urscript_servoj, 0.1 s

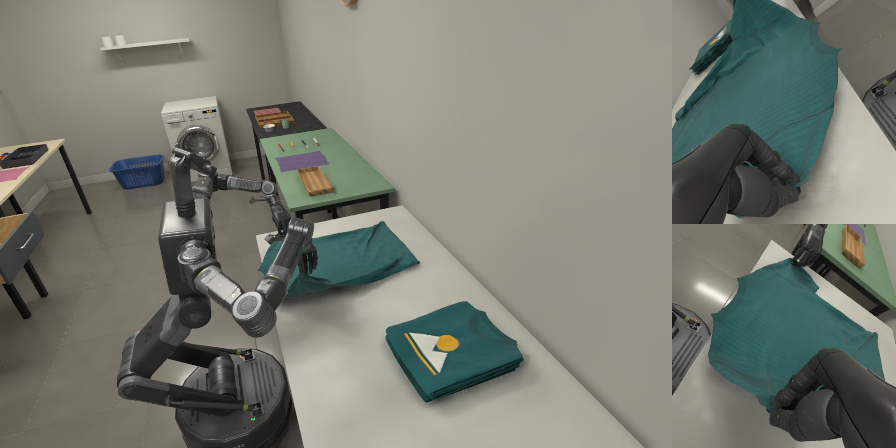R joints 91 66 -66 119 109 -83 -23, 377 -226 981, -4 -17 -98, 21 96 -17, 0, tips 14 38 126, 20 51 126, 4 52 126, -13 47 122, -28 49 109. L joints 66 83 -71 110 116 -60 -62, 378 324 833, 0 0 -100, -21 98 0, 0, tips 14 -38 126, 23 -51 126, 4 -52 125, -13 -47 122, -28 -49 109. Torso joints 225. Base. Camera 211 -1361 1817, 22 84 -50, 95 -30 -7
servoj([1.5919, 1.1533, -1.1558, 2.0685, 1.9027, -1.4544, -0.4084]) # right
rq_move(255) # right
set_thumb([0.014, 0.038, 0.126]) # right
set_index([0.020, 0.051, 0.126]) # right
set_middle([0.004, 0.052, 0.126]) # right
set_ring([-0.013, 0.047, 0.122]) # right
set_little([-0.028, 0.049, 0.109]) # right
servoj([1.1521, 1.4482, -1.2350, 1.9166, 2.0179, -1.0538, -1.0907]) # left
rq_move(255) # left
set_thumb([0.014, -0.038, 0.126]) # left
set_index([0.023, -0.051, 0.126]) # left
set_middle([0.004, -0.052, 0.125]) # left
set_ring([-0.013, -0.047, 0.122]) # left
set_little([-0.028, -0.049, 0.109]) # left
set_torso([0.225])
set_base([0.000, 0.000, 0.0000])

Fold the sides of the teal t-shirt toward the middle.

servoj([1.6758, 1.0455, -1.1745, 2.0634, 1.8940, -1.5024, -0.2885]) # right
set_thumb([0.017, 0.061, 0.117]) # right
set_index([0.020, 0.038, 0.121]) # right
set_middle([0.004, 0.046, 0.123]) # right
set_ring([-0.013, 0.048, 0.121]) # right
servoj([1.1553, 1.4509, -1.2324, 1.9192, 2.0199, -1.0567, -1.0892]) # left
set_thumb([0.017, -0.062, 0.117]) # left
set_index([0.020, -0.039, 0.121]) # left
set_middle([0.005, -0.047, 0.123]) # left
set_torso([0.224])
